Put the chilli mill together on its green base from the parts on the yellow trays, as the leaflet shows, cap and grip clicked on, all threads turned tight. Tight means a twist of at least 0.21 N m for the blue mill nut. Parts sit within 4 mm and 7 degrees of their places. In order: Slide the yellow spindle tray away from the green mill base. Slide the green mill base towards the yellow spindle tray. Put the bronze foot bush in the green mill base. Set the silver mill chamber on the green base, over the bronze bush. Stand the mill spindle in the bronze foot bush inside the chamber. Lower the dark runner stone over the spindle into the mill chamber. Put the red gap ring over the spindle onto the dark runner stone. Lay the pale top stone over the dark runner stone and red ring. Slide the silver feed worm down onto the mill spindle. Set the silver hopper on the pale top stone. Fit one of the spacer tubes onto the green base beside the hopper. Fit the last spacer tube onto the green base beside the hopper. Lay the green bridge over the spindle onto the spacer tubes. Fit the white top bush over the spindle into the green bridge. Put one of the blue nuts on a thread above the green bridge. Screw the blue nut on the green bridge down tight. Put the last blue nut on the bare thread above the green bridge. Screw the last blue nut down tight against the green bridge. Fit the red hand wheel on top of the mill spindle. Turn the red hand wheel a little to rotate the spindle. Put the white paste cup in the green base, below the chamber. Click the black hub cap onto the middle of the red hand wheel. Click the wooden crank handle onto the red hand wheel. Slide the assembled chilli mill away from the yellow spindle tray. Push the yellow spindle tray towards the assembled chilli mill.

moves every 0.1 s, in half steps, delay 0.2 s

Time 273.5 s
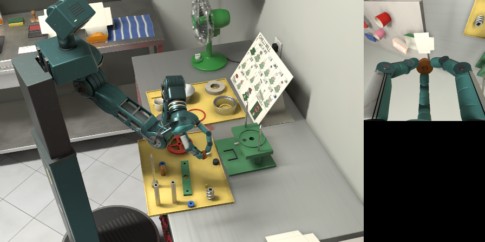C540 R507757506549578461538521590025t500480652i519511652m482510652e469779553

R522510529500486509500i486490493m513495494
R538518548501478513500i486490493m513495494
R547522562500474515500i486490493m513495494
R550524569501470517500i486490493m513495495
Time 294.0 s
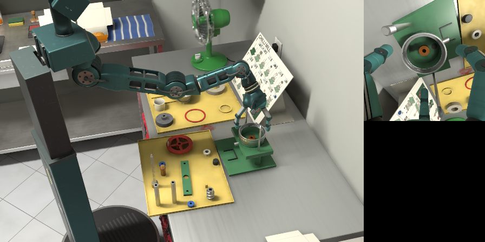C540 R562794591500600500422500563124t500430652i561535653m439535653e483750596

R500458500e500456500
R500456500e500456500
R500456500e500456500
R499458502e500456500
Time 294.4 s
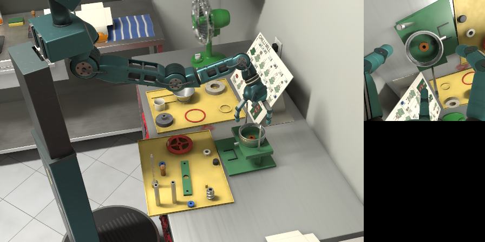C540 R562785591500600500422500563124t500430652i561535653m439535653e483741596

R499454502e500454500
R500452500e500454500
R500454500e500456500
R500460500e500458500
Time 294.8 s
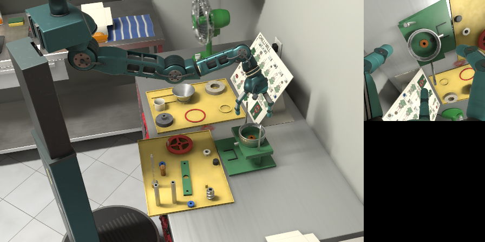C540 R562775591500600500422500563124t500430652i561535653m439535653e483731596

R500460500e500458500
R500458500e500458500
R500458500e500458500
R500458500e500458500
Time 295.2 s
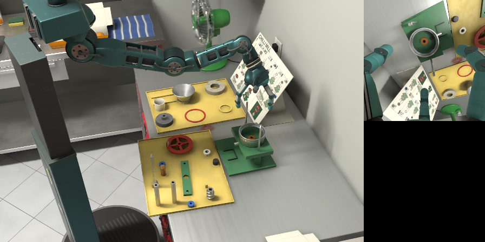C540 R562767591500600500422500563124t500430652i561535653m439535653e483723596

R498464499e498460499
R498474499e498466499
R500486500
hold
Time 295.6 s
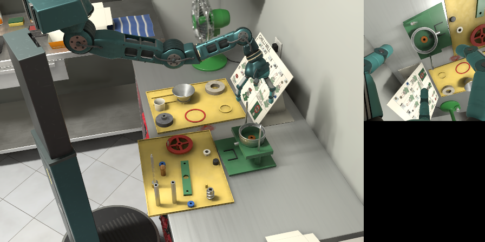C540 R562759591500600500422500563124t500430652i561535653m439535653e483715596

hold
hold
hold
hold
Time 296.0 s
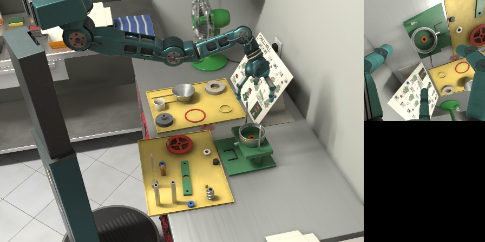C540 R562759591500600500422500563124t500430652i561535653m439535653e483714596

R484504483500504500500t500509500i495497500m504498500
R470508463500508500500t500514500i490494500m509495500
R449516442500512500500t500513500i490494500m510494500
R435518432500514500500t500506500i490494500m510494500
R425522426499516502500t500502500i490494500m510494500
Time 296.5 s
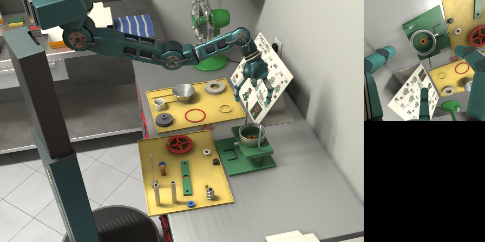C540 R558760586500600500424501566108t500440652i554531653m445532653e480723593

R423520426499516502500t500502500i490494500m510494500
R420520429499516502500t500505500i490494500m510494500
R416522434499516502500t500508500i490494500m510494500
R413524437501518503500t500509500i490494500m510494500
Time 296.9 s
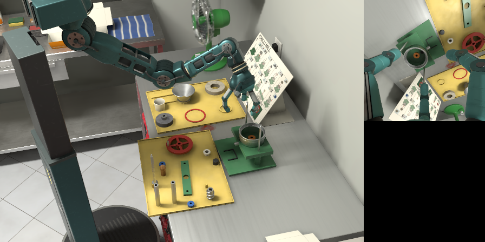C540 R543764571501600499432501573087t500445652i543525652m457525653e470739586

R412524441501518503500t500512500i490494500m511494500
R408522444499518502500t500512500i489494500m511494500
R405524449499518502500t500512500i489494500m511494500
R404524453499518502500t500512500i491495500m509495500
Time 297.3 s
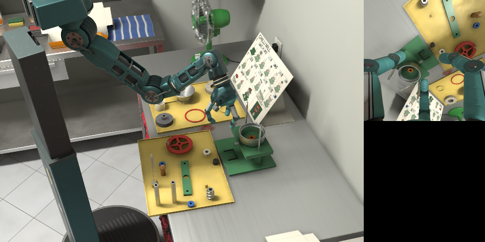C540 R525769559500600500442500581060t500457653i531518653m469518653e459751580

R404524460499518502500t500512500i495497500m505497500
R400524465499518502500t500502499i498499499m503498499
R399526468499518502500t500504498i492496497m508495497
R397526474499520502500t500504500i499499500m501499500
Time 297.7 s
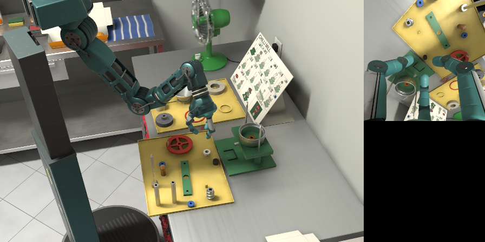C540 R505774549500600500453500588035t500472653i521512653m478513653e446760577

R397526481499520502500t500503500i498499499m502499499
R397526487500520500500t500504499i496498498m504498498
R396526491500520500500t500502501i502501501m498501501
R396526497501520503500t500501500i499499500m501499500
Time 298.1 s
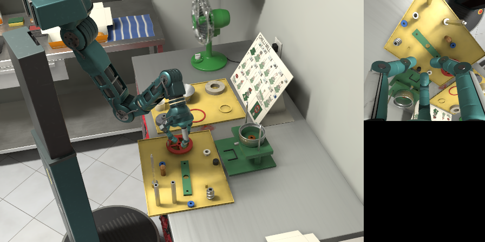C540 R484779544500600500465501594028t500475652i518511651m482511651e430768578

R403526503501518503500t500499501i504502502m496502502
R429528505499514502500t500500501
R456528505499510502500t500501501
R480520502t500501500
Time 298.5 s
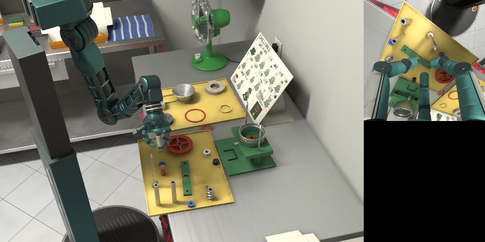C540 R463785544501600500478500598028t500476652i518511652m482511652e414772583

hold
hold
hold
R499516502
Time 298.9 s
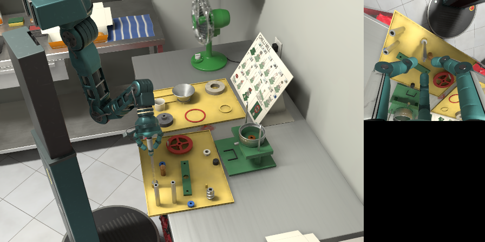C540 R459788544500600500481500598030t500477652i520512652m480512652e411772585

R497534503
R497546503
R499548502
R500550500
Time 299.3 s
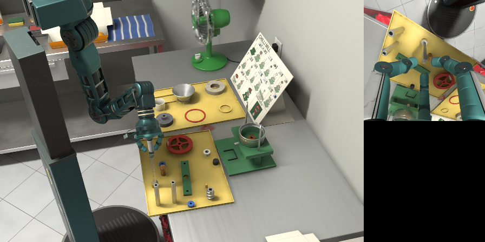C540 R459792545499600500481500598030t500477652i520512652m480512652e407773586

R501550498
R500552500
R500550500
R499546502
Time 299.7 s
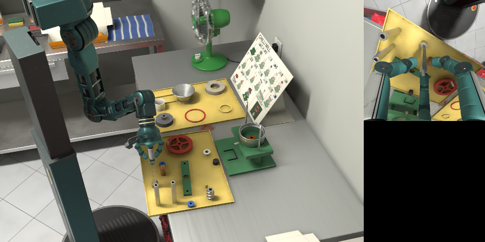C540 R459803545499600500481500598030t500477652i520512652m480512652e402773589

R500538500
R500524500
hold
hold
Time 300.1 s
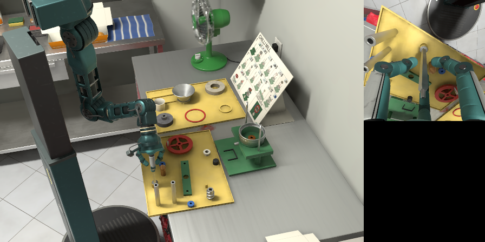C540 R459812545499600500481500598030t500477652i520512652m480512652e399773590

Rt500503500i498499500m502499500
Rt500505500i496498500m504498500
Rt500505500m504497500
Rt500505500i496498500m504497500
Rt500505500i496498500m505497500
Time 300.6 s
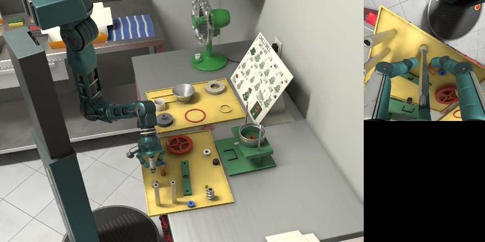C540 R459812545500600500481500598024t500480652i518510652m482510653e399773590

Rt500505500i496498500m505497500
Rt500505500i496498500m505497500
Rt500505500i496497500m505497500
Rt500500499i496497500m501500500
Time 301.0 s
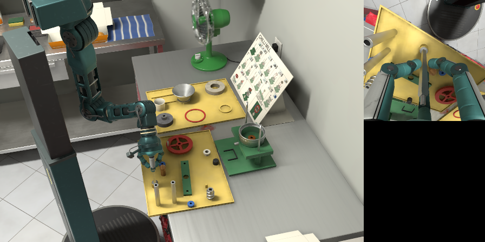C540 R459812545500600500481500598013t500486652i514508652m487507653e399773590

Rt500501499i498499499m503498498
Rt500509495i489494493m513493492
Rt500517492i481489487m522487486
Rt500515492m520488487
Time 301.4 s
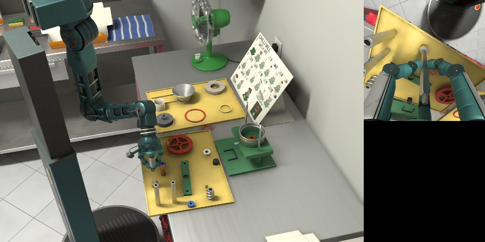C540 R459812545500600500481500598008t500488652i511507652m489506653e399773590

hold
hold
R500476500t500512493
R506454500500498500500
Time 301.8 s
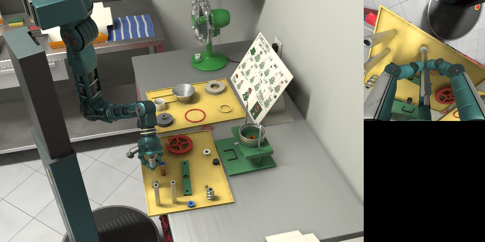C540 R459812545500600500481500598006t500491651i511506652m490506652e399773590

R535440496500490500500
R563438494500480500500t500513493i480489487m520488486
R586444493500474500500t500515492i478488485m523487484
R597454497500472500500t500517490i476486482m525486481
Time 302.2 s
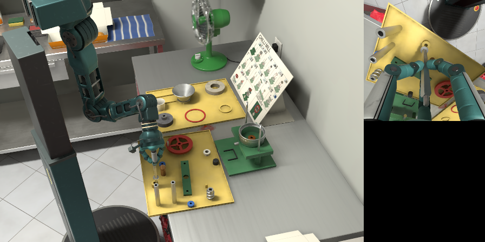C540 R465802544500600500475500597006t500491651i511506652m490506652e407773586

R602458502502470501500t500518489i474486481m526485480
R600458510502470501500
R598458516501472498500
R598460520501472498500
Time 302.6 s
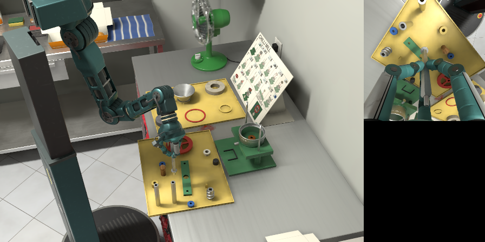C540 R486793544499600501455499589005t500491651i511506652m490506652e426769580

R599460525501472498500
R598460528501472498500
R594462535501472498500
R593462539501474498500
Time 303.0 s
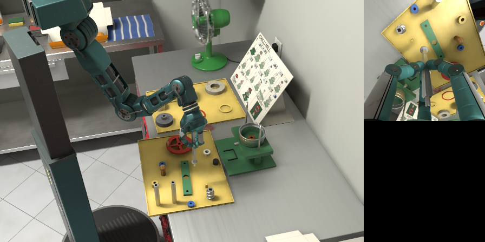C540 R506785549499600501438499579005t500492651i511506652m490506652e442762578

R591462543501474498500
R590460547501474498500
R586462552501474498500
R585464556500474500500t500516491i474486481m527486480
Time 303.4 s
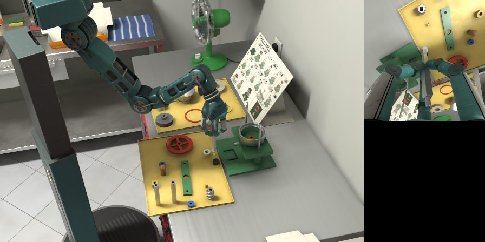C540 R525777558499600501424499565005t500492651i511506652m490506652e456753579

R582464559500474500500i474487481m527486480
R581464563501476498500i474487481m527486480
R578464566501476498500i474487481m527486480
R575464569501476498500i474487481m527486480
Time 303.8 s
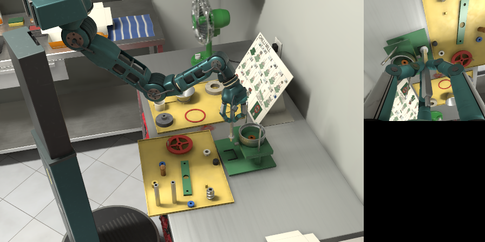C540 R542770570498600501414498551005t500492651i511506652m490506652e469741583

R570464570501476498500i474487481m527486480
R565468568501478498500i474487481m527486480
R553474558501482498500i474487481m527486480
R537480543501488498500i474487481m527486480
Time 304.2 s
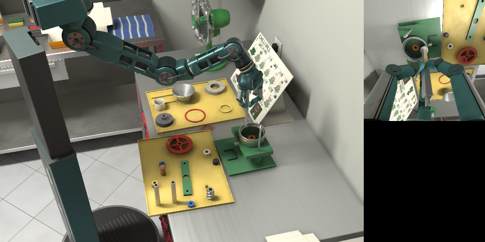C540 R557763584498600501406498535004t500492651i511506652m490506652e479726590

R519488521501494498500i473487481m527486480
Ri473487481m527486480
R500498500i473487481m527486480
Ri473487481m528487480
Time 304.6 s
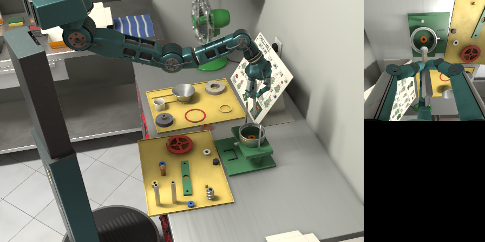C540 R562761590499600501405498530004t500492651i511506652m490506652e482718592

R500500500i473487481m528487480
R500508500i473488481m528487480e501510498
R500522500i473488481m528487480e501524498
R498538499i473488481m528487480e501540498
